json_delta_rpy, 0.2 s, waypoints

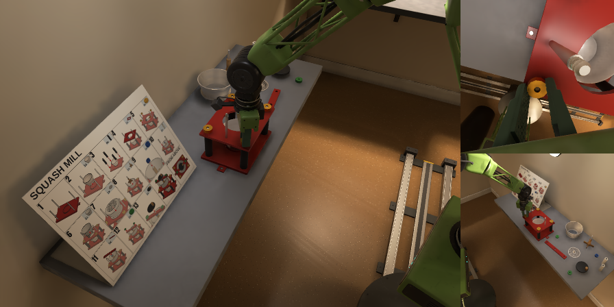R 707 233 117, 0 0 -100, 74 -67 0, 25. Base. Camera 247 839 855, 45 -53 -72, -75 -66 1

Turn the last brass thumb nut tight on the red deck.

{"arm": {"position": {"x": 0.7, "y": -0.8, "z": 1.0}, "rotation": {"roll": 0.0, "pitch": 0.0, "yaw": -20.0}, "grip": 0.00}}
